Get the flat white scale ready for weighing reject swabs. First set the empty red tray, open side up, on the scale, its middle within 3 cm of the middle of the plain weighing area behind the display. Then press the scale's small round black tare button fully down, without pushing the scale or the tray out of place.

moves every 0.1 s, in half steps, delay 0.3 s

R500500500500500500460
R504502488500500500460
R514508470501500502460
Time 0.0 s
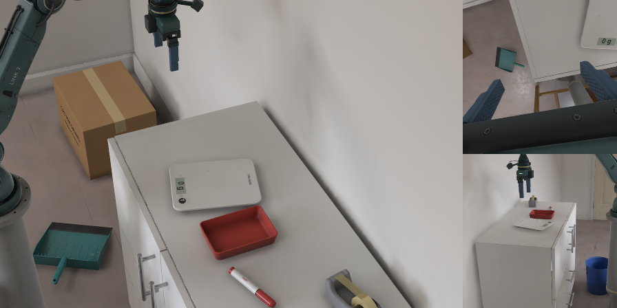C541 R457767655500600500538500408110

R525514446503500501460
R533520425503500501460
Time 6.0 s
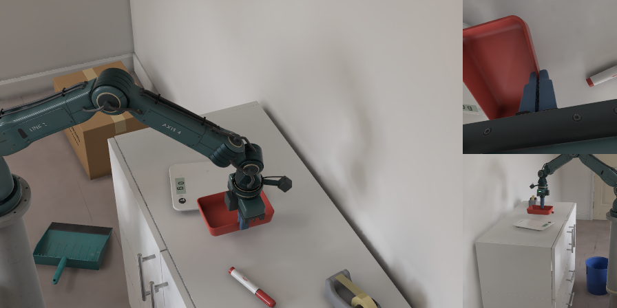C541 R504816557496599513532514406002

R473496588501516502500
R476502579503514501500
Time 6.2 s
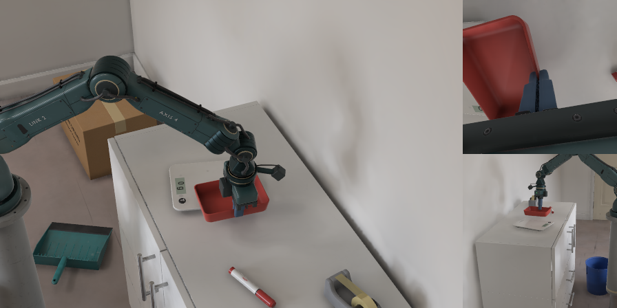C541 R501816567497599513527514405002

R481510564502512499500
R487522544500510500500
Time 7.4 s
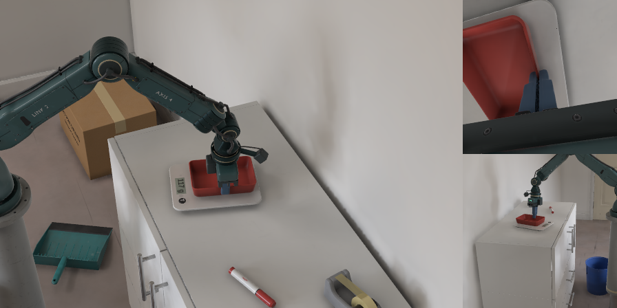C541 R494823591498599514512514402002

hold
hold
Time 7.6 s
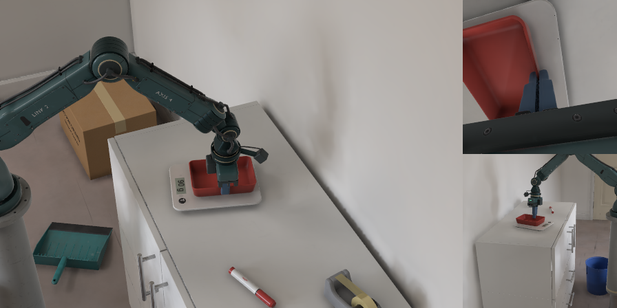C541 R494823591498599514512514402008

hold
R499488498
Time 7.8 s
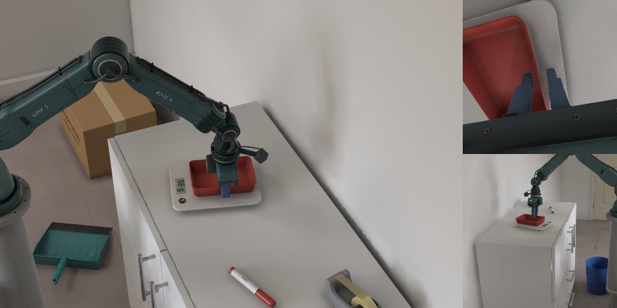C541 R494823591498599514512514402022

R501466494
R483454492497500499500
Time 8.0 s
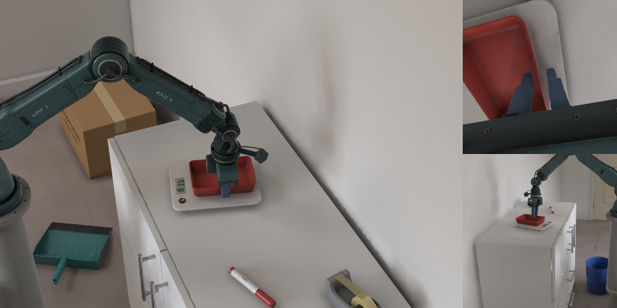C541 R494823591498599514512514402022

R449458490494500499500
R417470488490500499500
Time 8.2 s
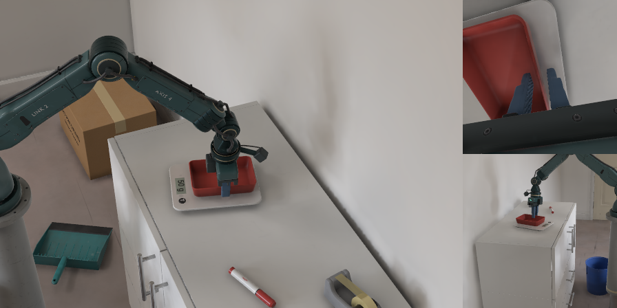C541 R494821590498599514512514402022

R403486488487500499500
R406506490486500500500
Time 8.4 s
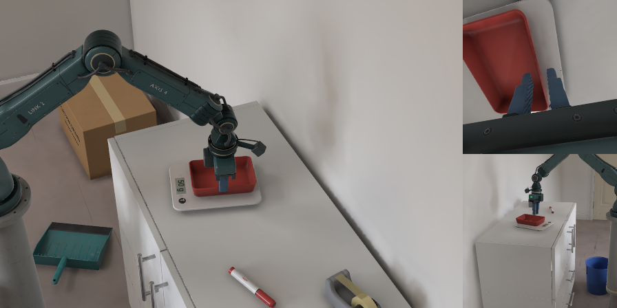C541 R491816589499599513512513402022

R426526492488500500500
R452538495490500499500
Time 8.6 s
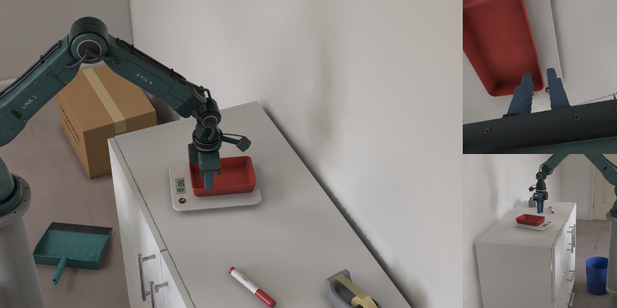C541 R481813588499600509512509401022

R479540497
R494532499
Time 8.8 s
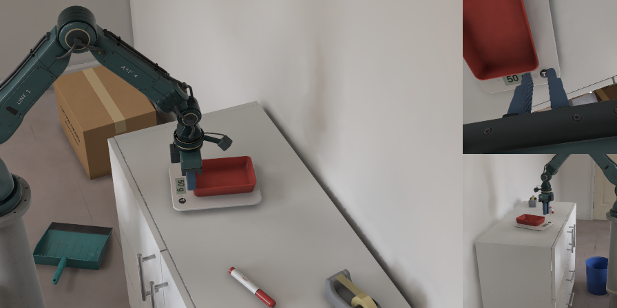C541 R471814587500600504512504401022

R502514499498500501500
hold
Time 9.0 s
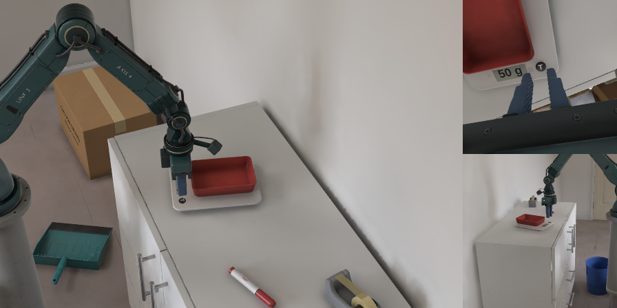C541 R467820586500600501512500401022

hold
R500500500
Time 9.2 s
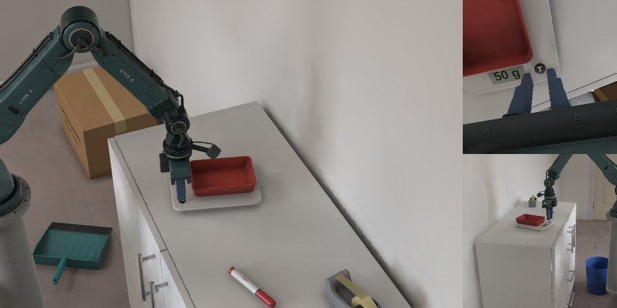C541 R467822586500600500512500401022

R500502500500500500478
R500508500
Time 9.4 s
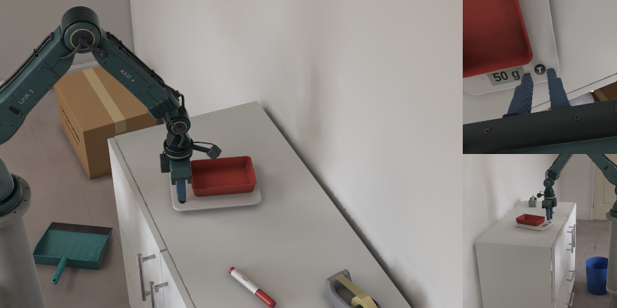C541 R467822586500600500512500401022

R500510500
R502510499
R502512499
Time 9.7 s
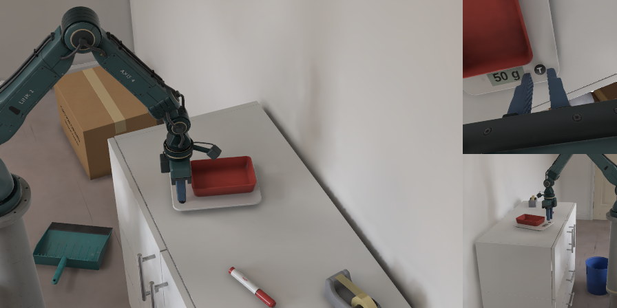C541 R467822586500600500512500401022

R502512499
R500510500
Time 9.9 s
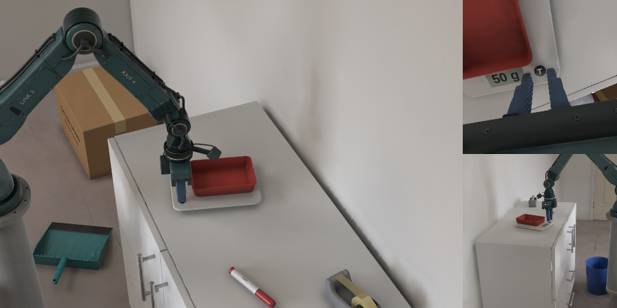C541 R467823586500600500512500401011

R500508500
R500508500
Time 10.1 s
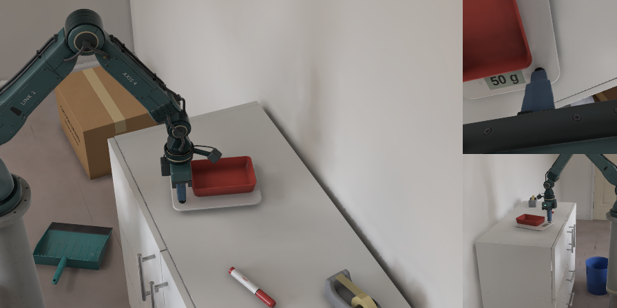C541 R467825586500600500512500401000

R500508500
R500508500
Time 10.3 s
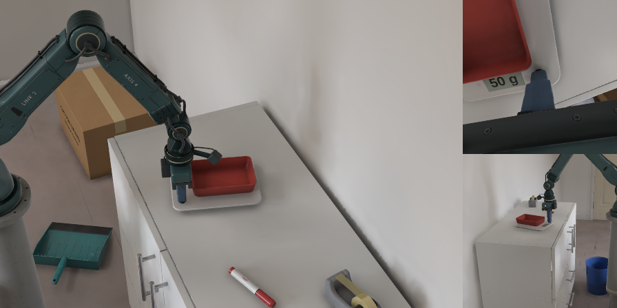C541 R467826586500600500512500401000

R500508500
R500500500
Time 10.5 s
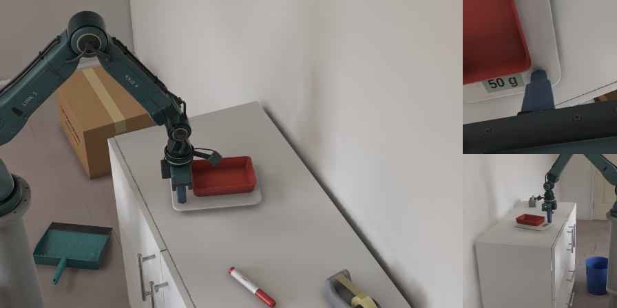C541 R467826586500600500512500401000

hold
hold
hold
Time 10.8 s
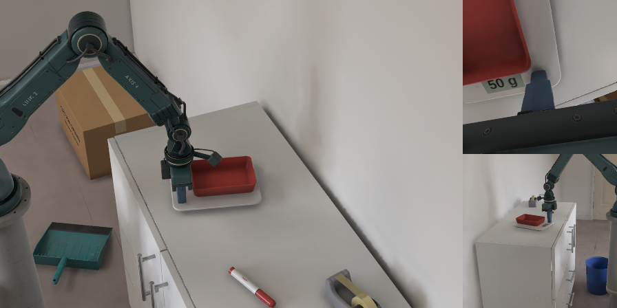C541 R467827586500600500512500401000

hold
hold
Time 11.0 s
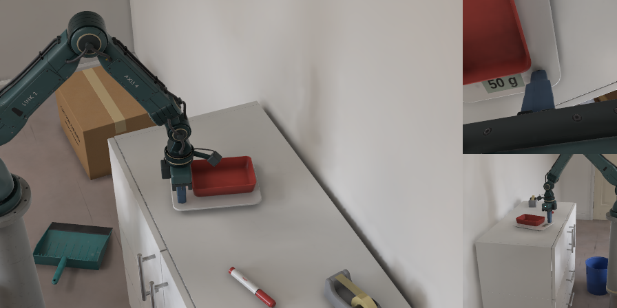C541 R467826586500600500512500401000

R500484500
R500464500
R501446502
R500442500
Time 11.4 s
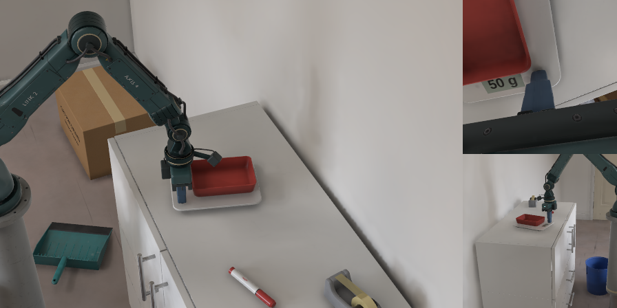C541 R467825586500600500512500401000

R500460500
hold
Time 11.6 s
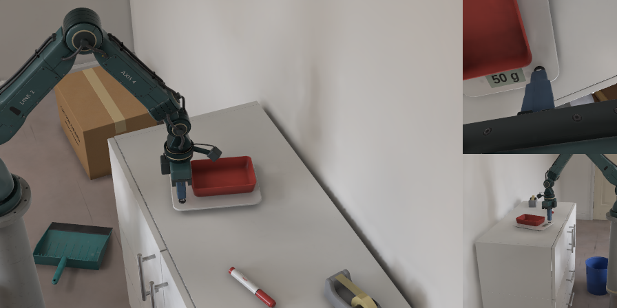C541 R467821586500600500512500401000

hold
hold
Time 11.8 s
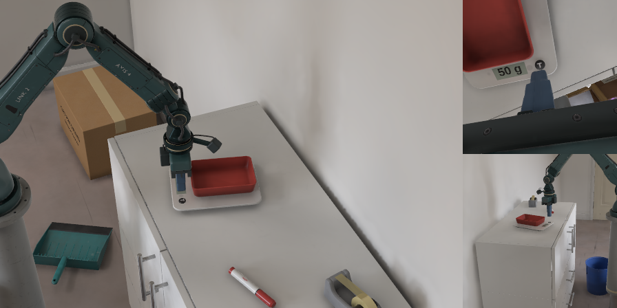C541 R467815586500600500513500401000

R494478499500500500540
R487452499500500500540
R482438497500500500540
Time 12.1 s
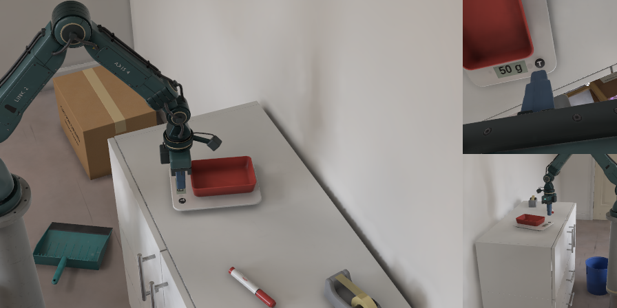C541 R467815586500600500512500401000

R482438497500500500540
R485446498500500500540
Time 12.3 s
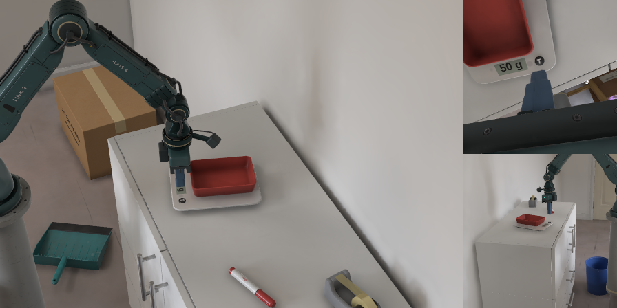C541 R466810586500600500512500401000

R487458499500500500540
R493478500500500500540
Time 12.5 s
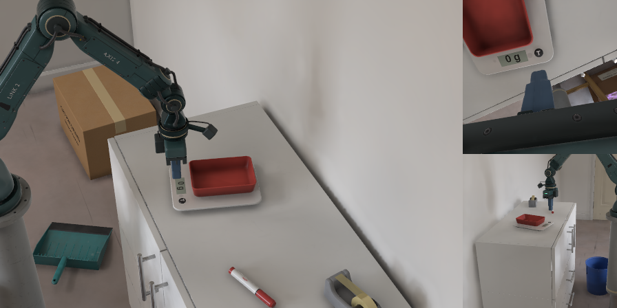C541 R464804586500600500512500401006

R497494499498500501540
R500500500500500500532
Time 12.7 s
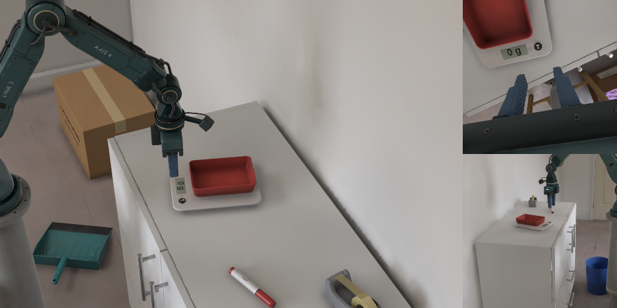C541 R463799586501600500513500401049

hold
hold
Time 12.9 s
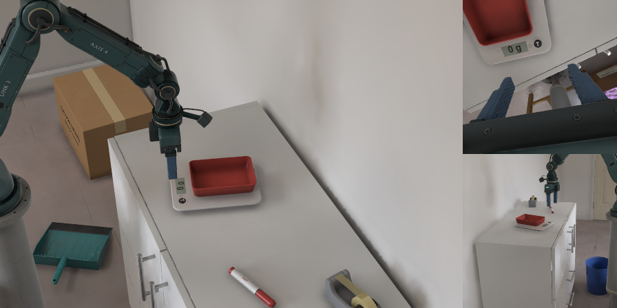C541 R462797586500600500512500401088

R502500499
hold
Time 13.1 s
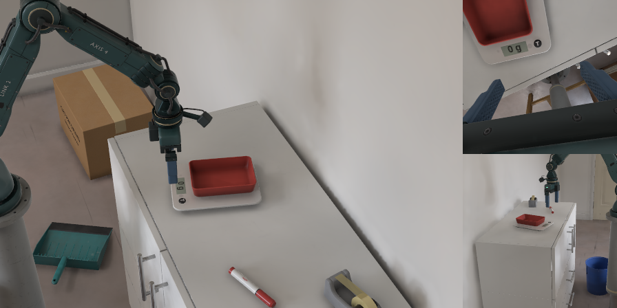C541 R462797586500600500513500401110

hold
hold
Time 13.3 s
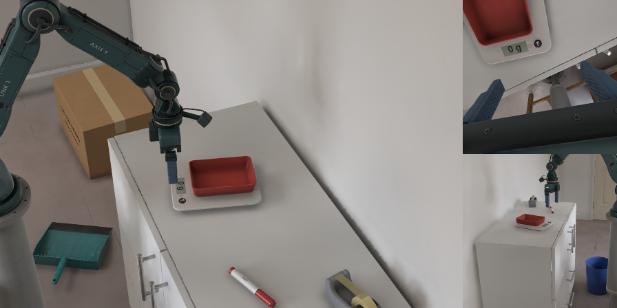C541 R462797586501600500513500401110

hold
hold
